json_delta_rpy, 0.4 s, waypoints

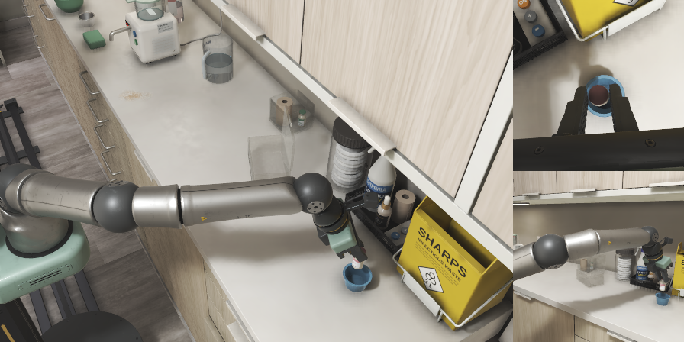R 623 -535 118, 48 -21 -85, -42 -91 -1, 23. Base. Camera 78 -1027 1024, 37 62 -69, 86 -50 0

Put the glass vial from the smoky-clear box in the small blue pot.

{"arm": {"position": {"x": 0.7, "y": -3.2, "z": -12.7}, "rotation": {"roll": -0.4, "pitch": -0.1, "yaw": -0.1}, "grip": 0.19}, "base": {"forward": 0.0, "left": 0.1, "turn_left": 0.0}}
